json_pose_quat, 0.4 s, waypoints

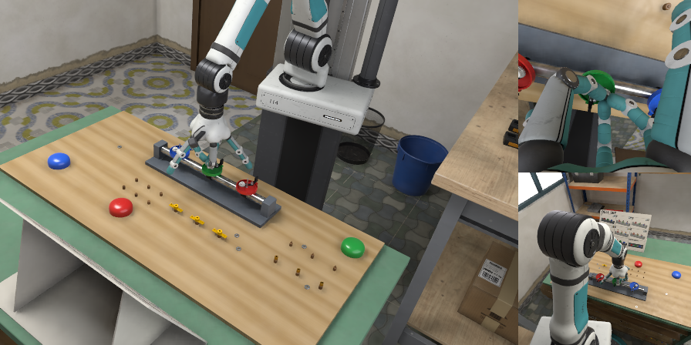R 454 -130 88, 0 0 -100, -81 -59 0, 6, tips 0 -10 132, 103 -34 137, 7 8 133, -7 10 133, -104 -34 137. Base. Camera 1396 268 812, -78 -21 -58, -34 93 12
{"arm": {"position": [0.454, -0.130, 0.088], "rotation": [0.002, -0.891, 0.454, 0.000], "gripper": 0.006, "thumb": [0.000, -0.010, 0.132], "index": [0.103, -0.034, 0.137], "middle": [0.007, 0.008, 0.133], "ring": [-0.007, 0.010, 0.133], "little": [-0.104, -0.034, 0.137]}, "base": [0.000, 0.000, 0.000]}

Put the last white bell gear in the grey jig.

{"arm": {"position": [0.455, -0.131, 0.086], "gripper": 0.004, "thumb": [0.000, -0.009, 0.131], "index": [0.106, -0.035, 0.135], "middle": [0.006, 0.008, 0.132], "ring": [-0.006, 0.009, 0.132], "little": [-0.107, -0.035, 0.134]}}
